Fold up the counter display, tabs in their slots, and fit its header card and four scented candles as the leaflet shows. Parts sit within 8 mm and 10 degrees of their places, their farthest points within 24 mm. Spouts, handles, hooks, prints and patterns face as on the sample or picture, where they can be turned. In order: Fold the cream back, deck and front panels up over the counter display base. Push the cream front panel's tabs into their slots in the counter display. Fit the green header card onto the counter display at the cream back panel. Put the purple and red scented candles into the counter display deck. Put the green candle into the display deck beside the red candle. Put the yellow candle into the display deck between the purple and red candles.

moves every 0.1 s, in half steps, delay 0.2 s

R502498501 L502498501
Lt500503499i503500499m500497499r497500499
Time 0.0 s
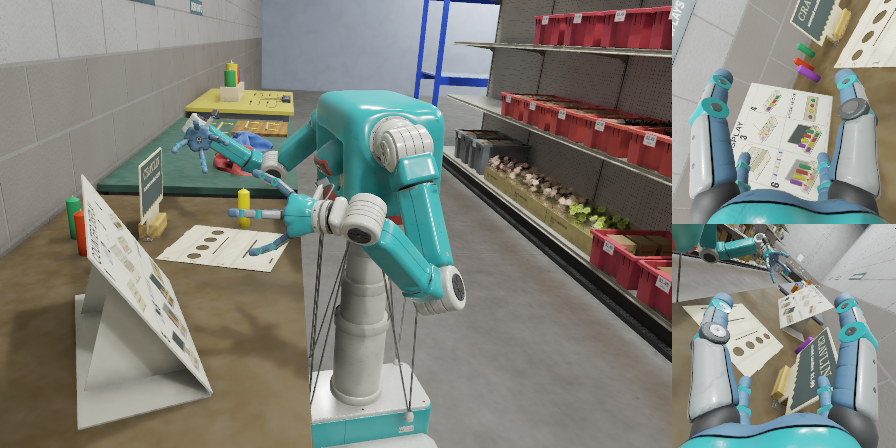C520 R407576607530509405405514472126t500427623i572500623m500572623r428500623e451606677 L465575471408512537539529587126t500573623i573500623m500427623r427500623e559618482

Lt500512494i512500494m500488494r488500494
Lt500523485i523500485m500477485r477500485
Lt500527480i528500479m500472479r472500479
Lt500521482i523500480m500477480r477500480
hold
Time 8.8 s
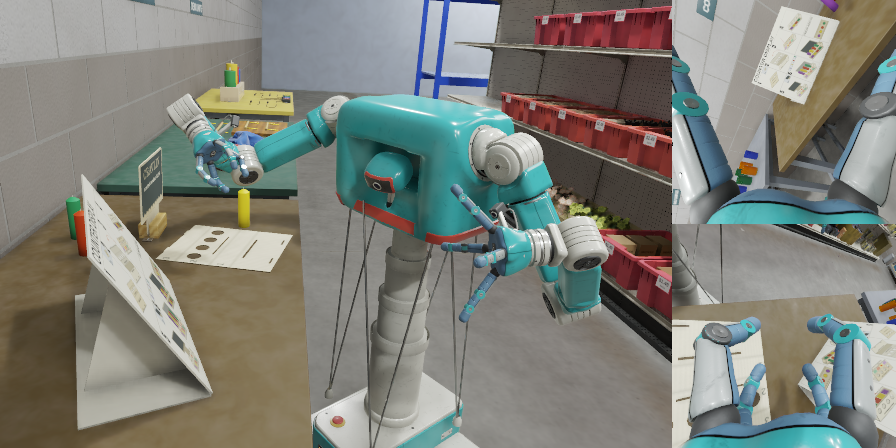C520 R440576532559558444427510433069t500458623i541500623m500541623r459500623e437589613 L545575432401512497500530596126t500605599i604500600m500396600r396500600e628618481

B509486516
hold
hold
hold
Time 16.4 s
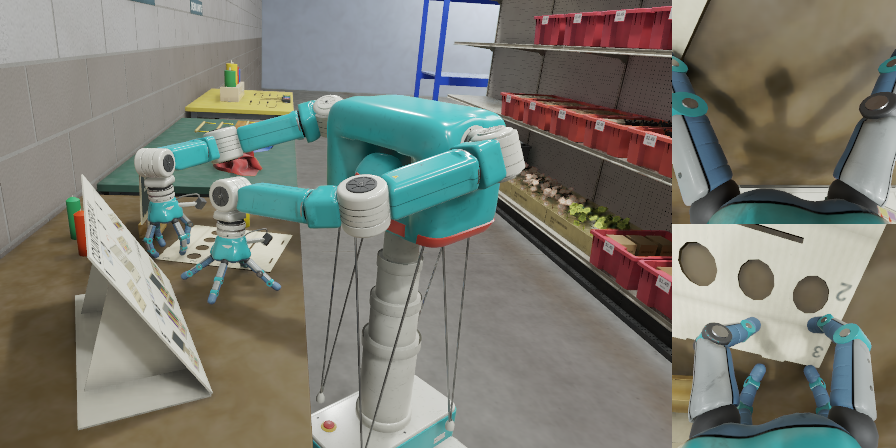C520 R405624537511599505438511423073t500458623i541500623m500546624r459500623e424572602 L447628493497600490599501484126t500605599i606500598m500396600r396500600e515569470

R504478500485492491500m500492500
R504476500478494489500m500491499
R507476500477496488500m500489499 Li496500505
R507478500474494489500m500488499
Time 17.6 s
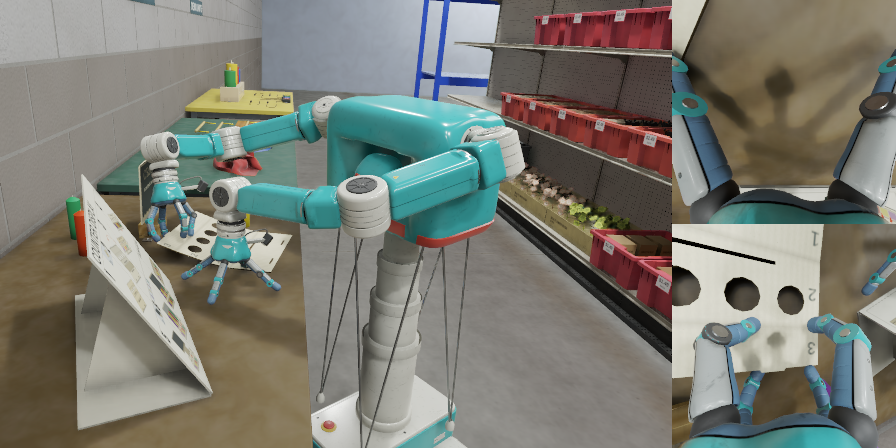C520 R407616536520593468427492432072t500458623i541500623m500544623r459500623e424575618 L448628493497600491599501484126t500605599i606500598m500396600r396500600e515569470

R494496478503524495500m500501501
R494496471505516496500m500508502 Li495500507
R496498467504508498500m500509502r504500500
R497498473505502499500r506500500
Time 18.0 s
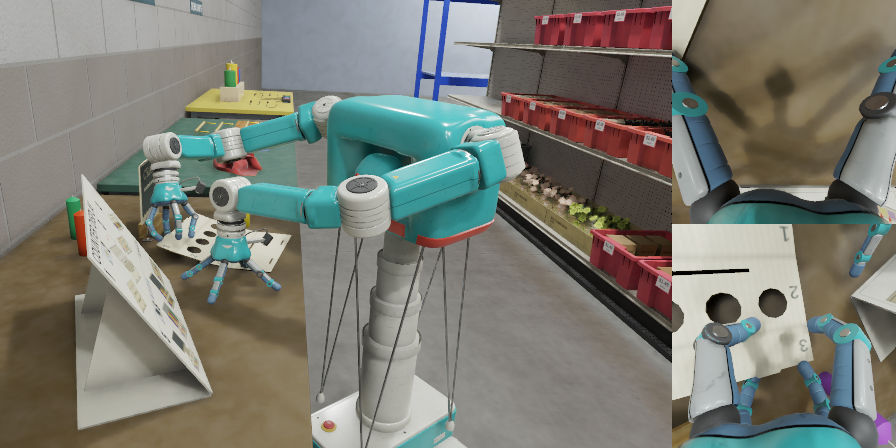C520 R407615532517592466415496447061t500458623i541500623m500534622r454500623e425576618 L448628493497600490599501484126t500605599i606500598m500396600r396500600e515569470

R500500481508498498500m500503500r508500499 Li494500507
R502498489r509500499
R503498495501498498500r510500499
Rr510500500 Li494500508
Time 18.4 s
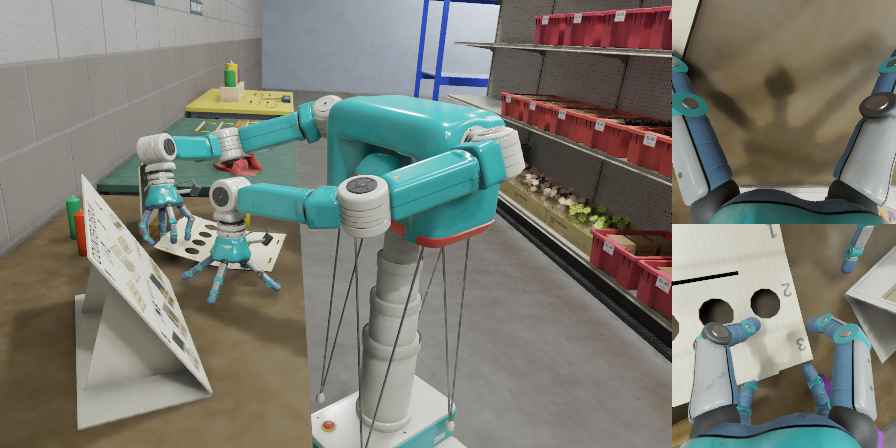C520 R406615528518594471415500447069t500458623i541500623m500541623r454500623e424575610 L448628492497600490599501484126t500605599i606500598m500396600r396500600e515569470

Rr510500500
R503498495501500498500r510500500 Li493500508
R502500489505496499500r510500500
R501500482510492499500
R502500480513488498500 Li493500508
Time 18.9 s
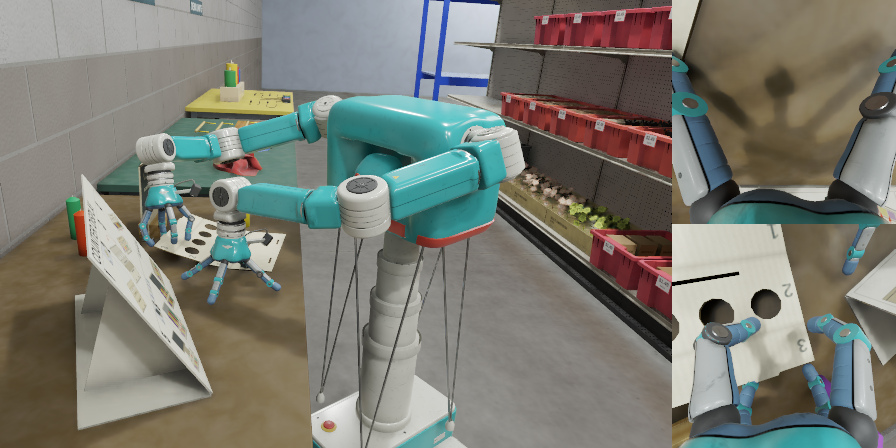C520 R407615528519594471415500447069t500458623i541500623m500541623r457500623e424575609 L448628493497600490599501484126t500605599i606500598m500396600r396500600e515569470

R505498480513488498500r509500500
R506498482510490499500 Li493500509
R505500487510492499500
R505504496517492499500 Li492500509
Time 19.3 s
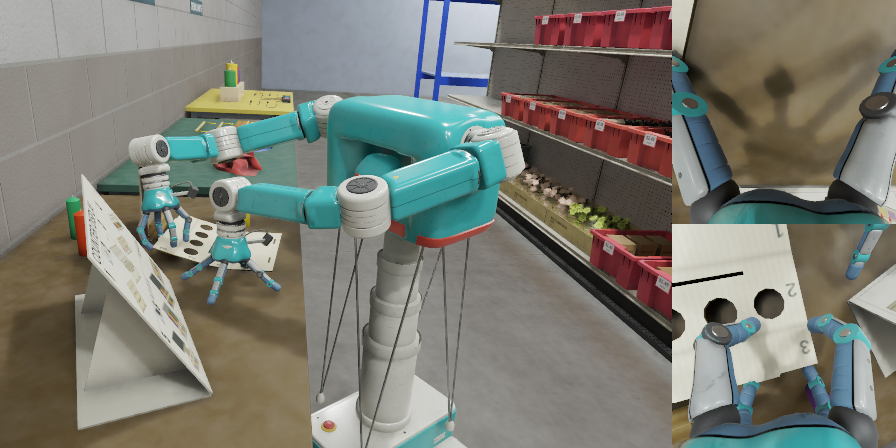C520 R407616525521596481420506441069t500458623i541500623m500541623r458500623e424572601 L448628492497600491599501484126t500605599i606500598m500396600r396500600e515569470

R506506506523490500500r508500499
R507506516519488500500
R508506521512486500500 L503526495
R508506521503488502500 Li491500510
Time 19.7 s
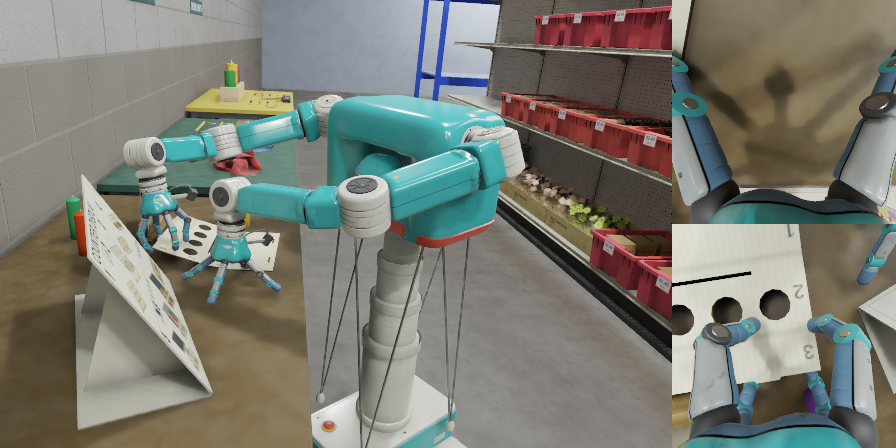C520 R407617525522597495424513436069t500458623i541500623m500541623r459500623e425570594 L448628492497600491599501483126t500605599i606500598m500396600r396500600e515569470

R510506518499490506500r505500500
R513508510497494512500r504500500
R515508502499498518500r503500500
R517504499499500525500r502500500
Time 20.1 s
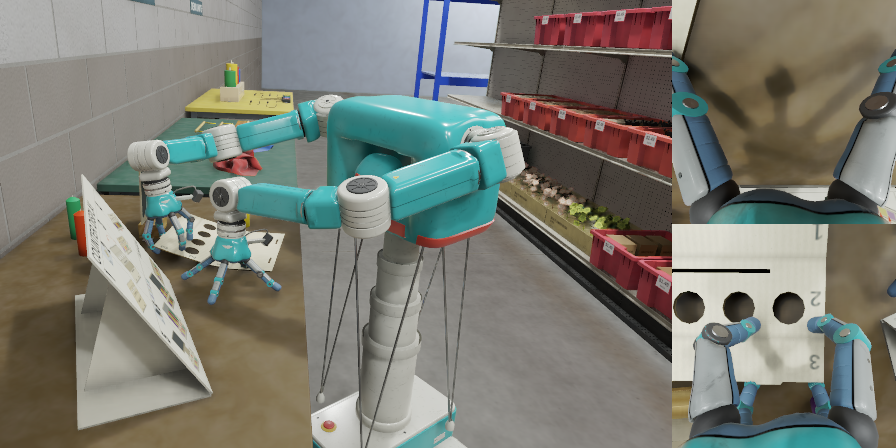C520 R409618529519598501430514430070t500458623i541500623m500542623r461500623e424570597 L448628492497600490599501484126t500605599i606500598m500396600r396500600e515569470

R518500497499500532500 Li490500511
R518496497500500535500m500496500r503500500
R518494497500500535500r503500500
R521494496502500536500m500495500r503500500
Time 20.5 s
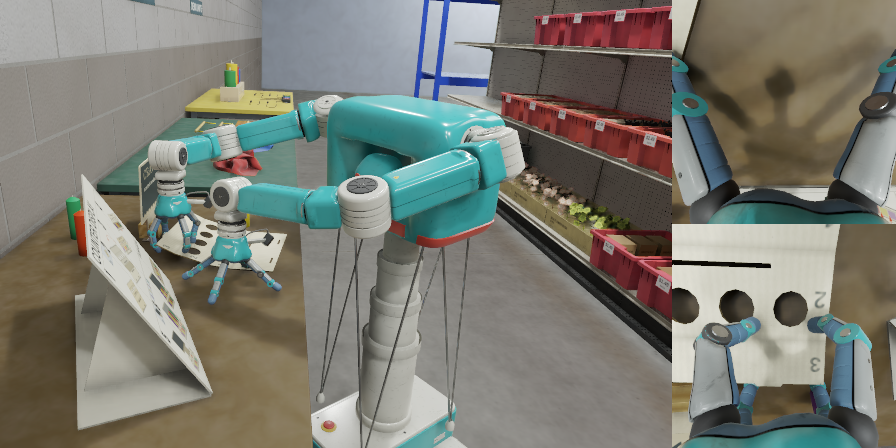C520 R410619530500600500428500430073t500458623i541500623m500545623r460500623e424571601 L448628493497600490599501483126t500605599i606500598m500396600r396500600e516569470

R521496496502500536500m500494500r503500500
R522498494501498538500i501500500
R524498495501498538500m500493500 Li489500512
R525498496501500529500
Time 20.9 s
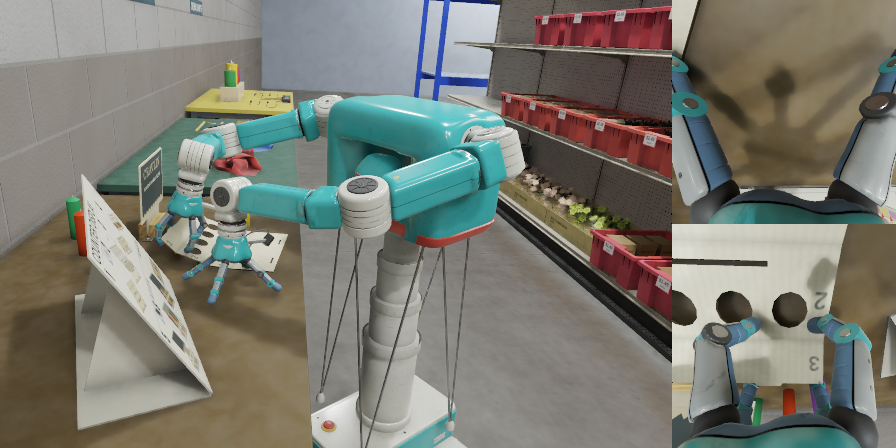C520 R412617530474596501430482431072t500458623i541500623m500544623r458500623e423570602 L448628493497600490598501482126t500605599i606500598m500396600r396500600e516569470

R524502495501500522500m500493500r503500500
R519508495501500514500
R515512498499500509500
R513514498500498504500
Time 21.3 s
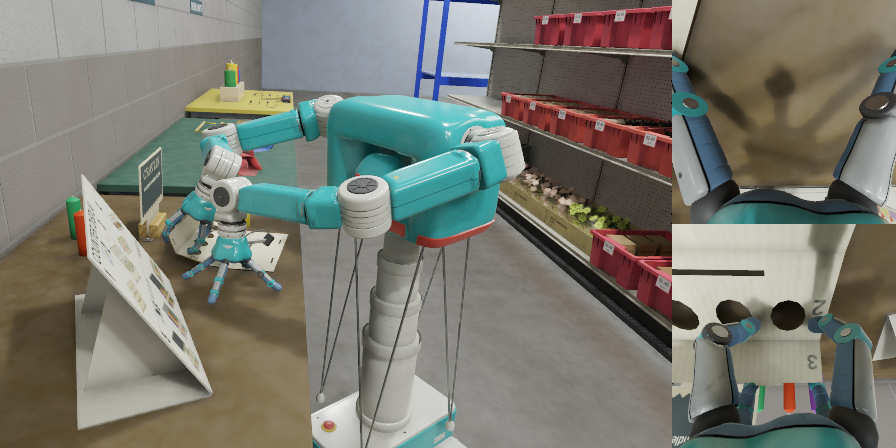C520 R415616530453588502435467432070t500458623i542500623m500543623r458500623e424570599 L448628493497600491598501482126t500605599i606500598m500396600r396500600e516569470

R513514498502498501500 Li488500513
R515514498500500496500e502500492
R515514498502500489500m500495499e502502497
R520506498500500488500
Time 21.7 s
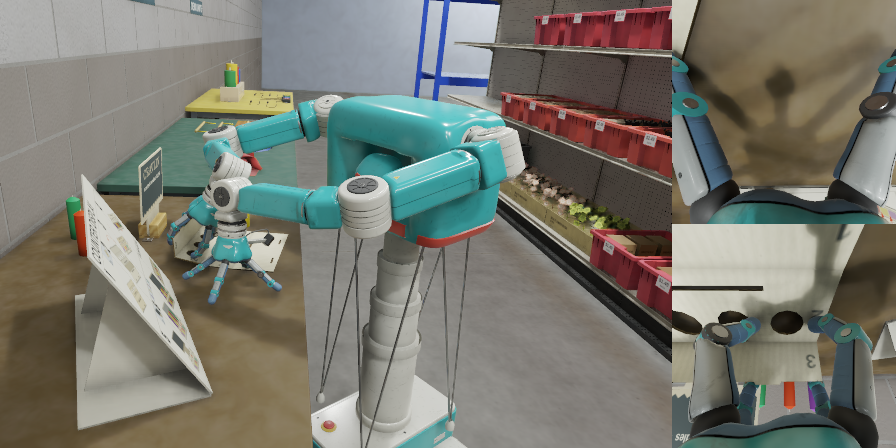C520 R417618529449586502436464432070t500458623i542500623m500542623r458500623e424572598 L448628493497600490598501482126t500605599i606500598m500396600r396500600e516569470

R524502498500498488500
R527500497500498481500 Li487500513
R525500496499498474500m500494499
R523502497498498468500
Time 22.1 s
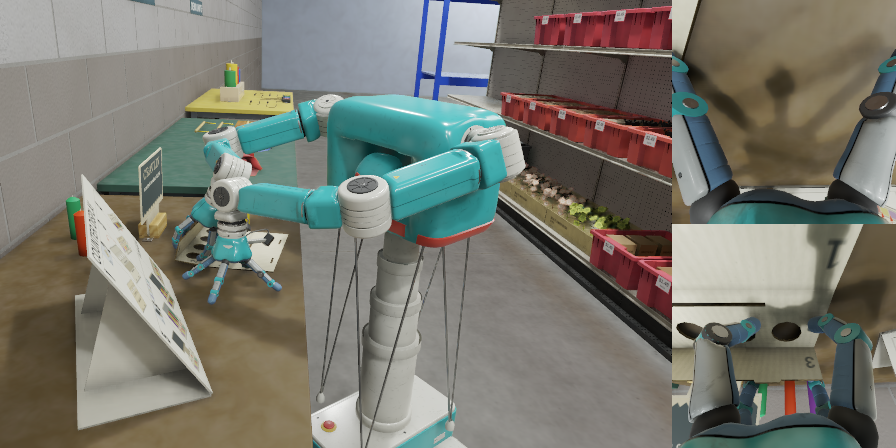C520 R421619529455589502433468433070t500458623i542500623m500542623r458500623e425572598 L448628493497600491598501482126t500605599i606500598m500396600r396500600e516569470

R522506499499498467500 Li487500514
R520510498500498465500r505500499
R515510498499498467500
R510512499498500468500m500492499 Li486500514
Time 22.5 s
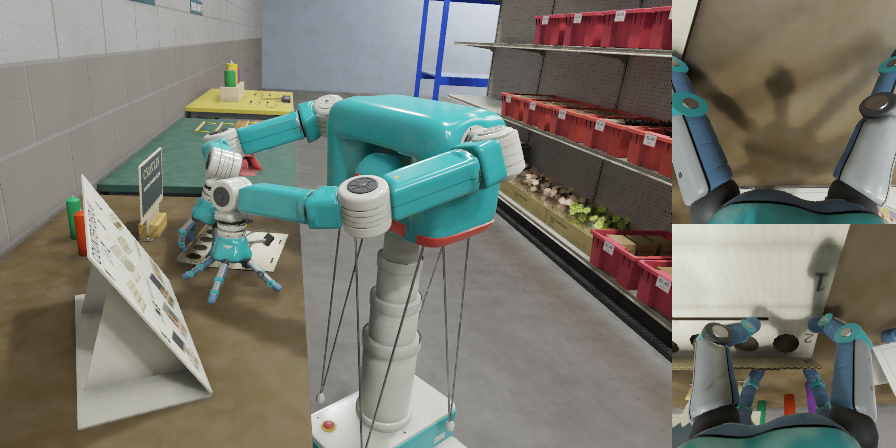C520 R425620529474597501428482433071t500458623i542500623m500543623r457500624e425574599 L448628493497600491598501482126t500605599i606500598m500396600r396500600e516569470

R507514500498500468500
R504516500499498474500r506500499
R503514499500498481500 Li486500514
Rm500496500r505500500
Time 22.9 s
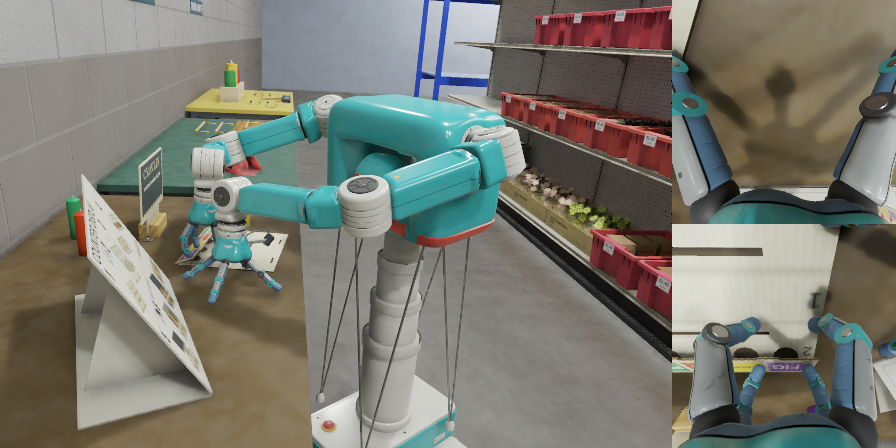C520 R428622529497600500426497433069t500458623i542500623m500541623r458500623e425576601 L448628493497600491598501482126t500605599i606500598m500396600r396500600e516569470

R500506500500500496500
Rm500498501r503500501
Rm500500501r502500501 Li486500514
R502504501t500496500i503500500m500504501r498500501 Li485500515
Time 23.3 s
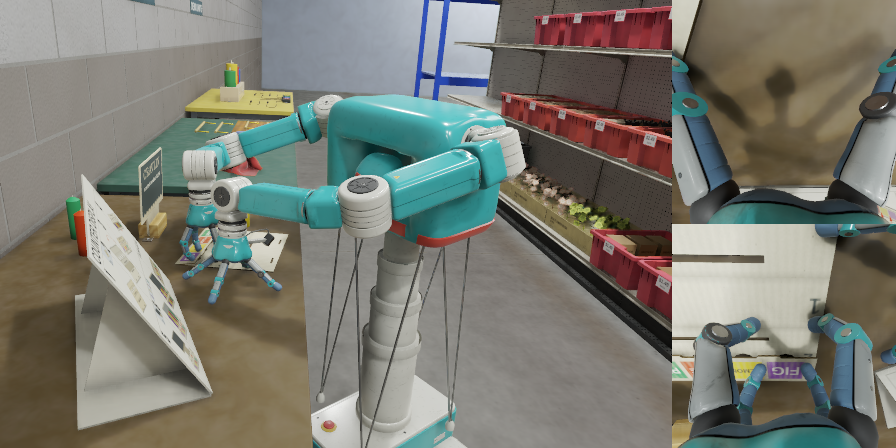C520 R428623529504600500426503433066t500458623i542500623m500538622r460500622e426577601 L448628493497600491598501483126t500605599i605500598m500396600r396500600e516569470

R505496503t500488500i512500500m500515501r488500501
R506488506t500480500i520500500m500527500r476500500
R499480506499502497500t500475500i526500500m500538497r464500497
R489476507500502496500t500480500i522500500m500537493r463500494
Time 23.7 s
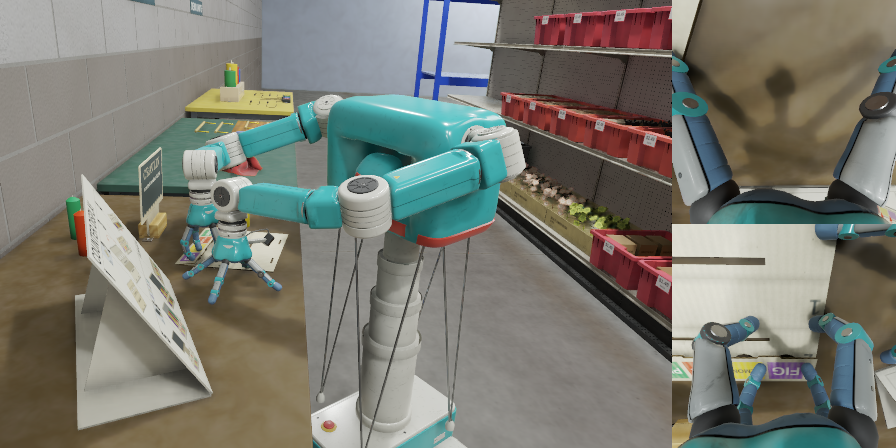C520 R429622529504600500426503433073t500455623i545500623m500541623r458500623e426577601 L448628493497600491598501483126t500605599i606500598m500396600r396500600e516569470

R480474507m500518496r472500491
R474476505t500494499m500501500r485500493
R469482509499500497500m500492504r503500502
R469490517t500499500r511500506
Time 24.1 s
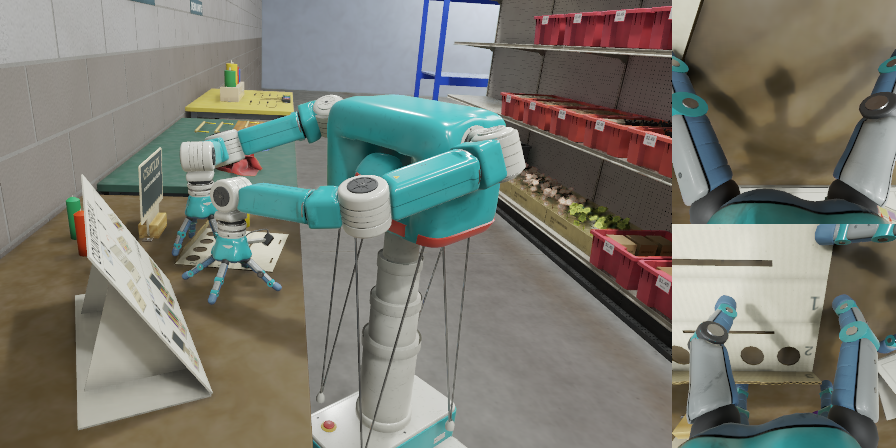C520 R427618530506600500426504433126t500429624i572500623m500581620r419500619e425574602 L448628493497600491599501483126t500605599i606500598m500396600r396500600e516569470

R473498519499500497500r512500506 Li484500516
R479504516499500497500t500501500m500497501
R484512516502500497500
R488520516m500499500r502500501
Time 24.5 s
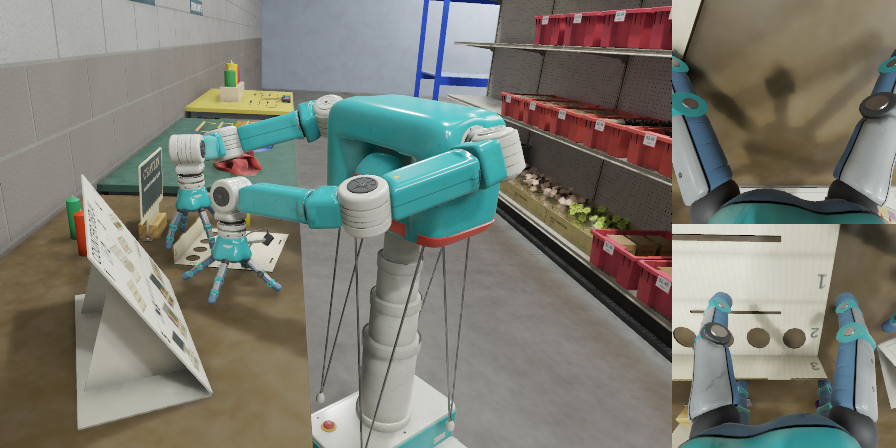C520 R422615533508600499426505433126t500427623i573500623m500574623r423500622e424573605 L448628493497600490599501483126t500605599i606500598m500396600r396500600e516569470

R495522516499500497500
R500520516
R501518517499500497500 Li483500516
R505516519
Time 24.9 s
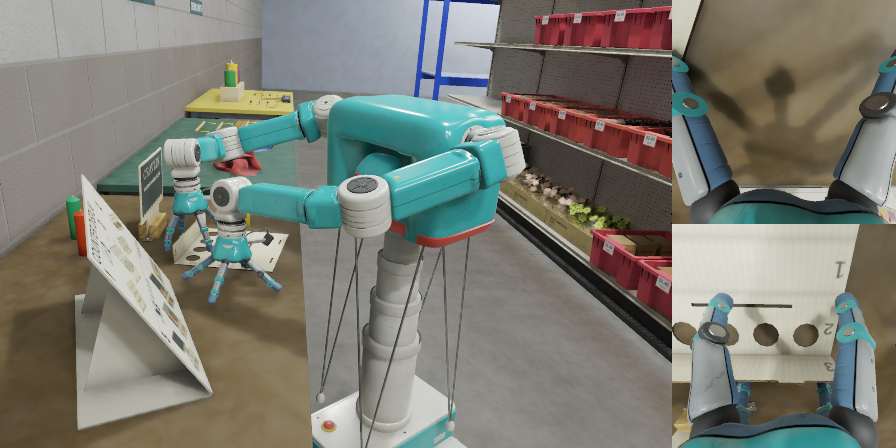C520 R419619537510600500426507433126t500428623i573500623m500572624r427500623e424574608 L448628493497600491599501483126t500605599i606500598m500396600r396500600e516569470

R509510520499500497500
R510506518 Li483500516
R504502509501500498500
hold
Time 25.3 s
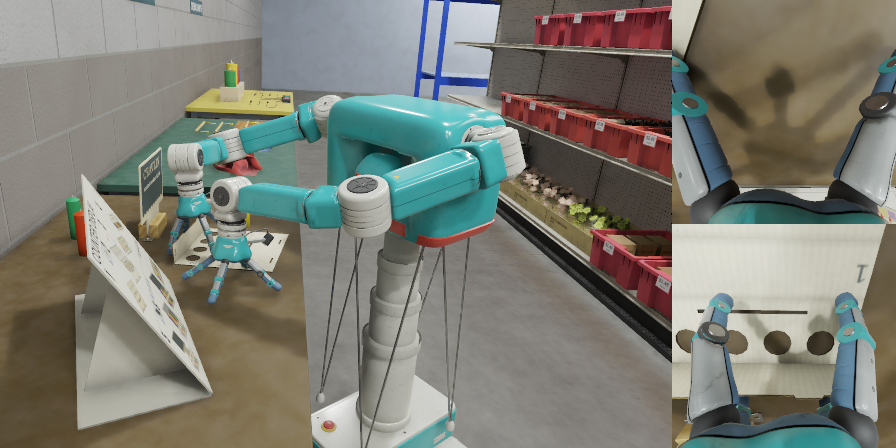C520 R421622541511599499426508433126t500428623i573500623m500572623r427500623e424576613 L448628493497600491599501483126t500605599i605500599m500396600r396500600e516569470

R500500500
hold
R500502500
R502510501500502500500 Li483500516
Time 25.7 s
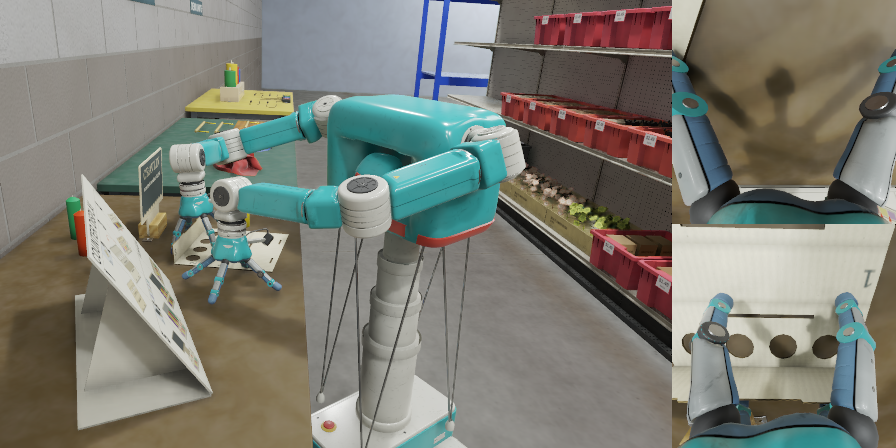C520 R422622542512599500426508433126t500428623i573500623m500573623r427500623e424576614 L448628493497600491599501483126t500605599i605500599m500396600r396500600e516569470

R508518502
R511512502m500499500
R509502501
R507490500r501500500
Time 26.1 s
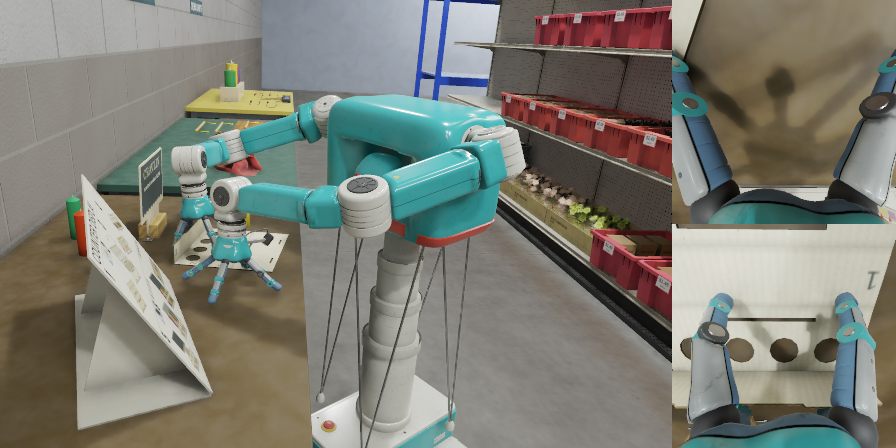C520 R423624543512599499425508434126t500428623i573500623m500573623r427500623e425577615 L448628493497600491599501483126t500605599i605500599m500396600r396500600e516569470

R507474500
R515444498500500493500m500497501
R525422496498500487500r502500501e489466496
R534428494498500487500m500495502r503500501e487458495
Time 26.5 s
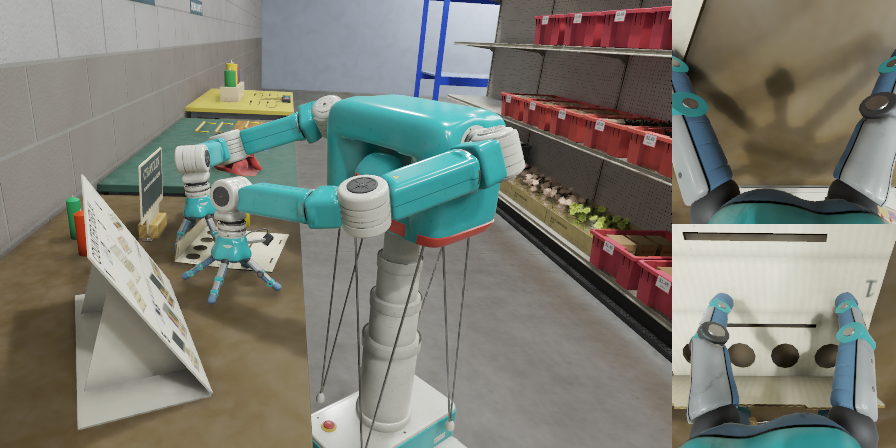C520 R425622543511599500425508434126t500428623i573500623m500575622r426500623e425577615 L448628493497600491599501483126t500605599i605500599m500396600r396500600e516569470

R536448494500498488500e489462496
R536474494501496491500m500493503r505500502e495480492
R536494494501494494500m500492504
R539506493505492496500m500490504
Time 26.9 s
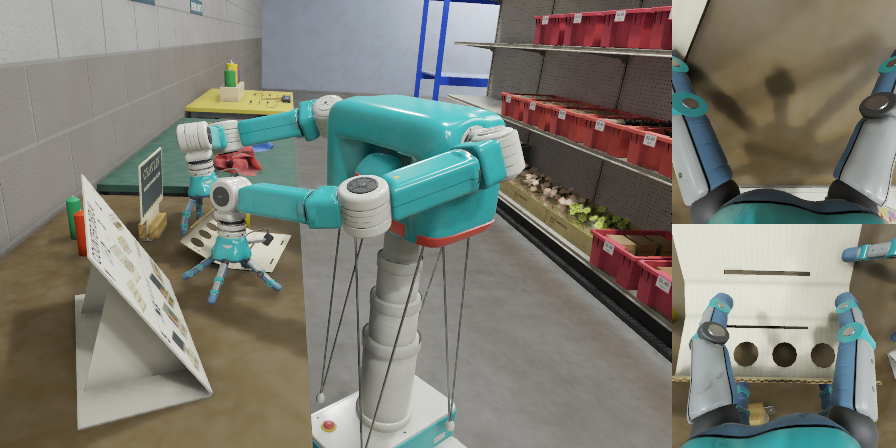C520 R430608543518598499425513436126t500428623i573500623m500577621r425500622e422569614 L448628492498600491599501483126t500605599i605500599m500396600r396500600e516569470

R547512491510488494500m500488505r507500503e499498474
R558506488517486491500m500485506e497484454
R562498486525486489500m500482508r507500503e497474438
R568498484528488489500m500477510r507500503e500474433
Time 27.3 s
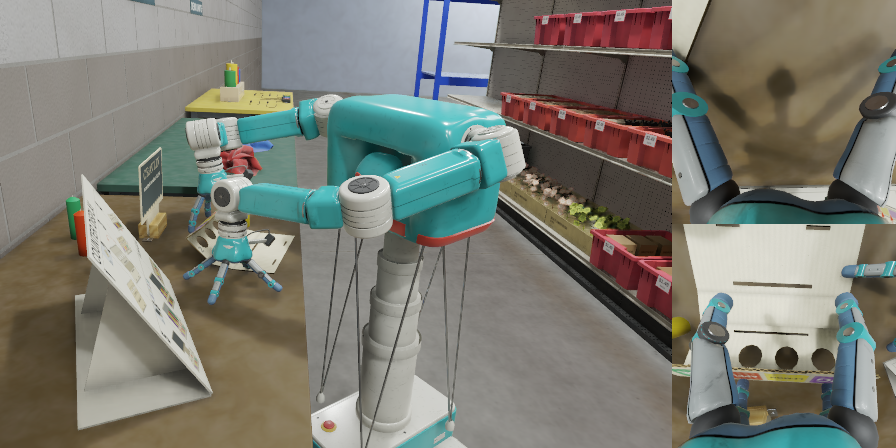C520 R436607543518598503425515435126t500427623i573500623m500581619r425500622e422567612 L448628492497600491598501481126t500605599i605500599m500396600r396500600e516569469

R566504483528494489500m500470513e505478433 Li483500516
R564514487523498486500m500463516r499500500e506486447
R558524488516498484500m500459517r497500499e508502456
R553530492512500484500m500456516r496500498
